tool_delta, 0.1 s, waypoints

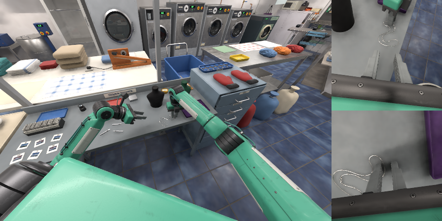R 63 595 529, 0 100 0, 98 1 21, 18. L -130 469 420, 66 62 43, 54 1 -84, 28. Camera 1458, 0 72 70, 100 0 0

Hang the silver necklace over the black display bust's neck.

R501500505500500500495 L499499501
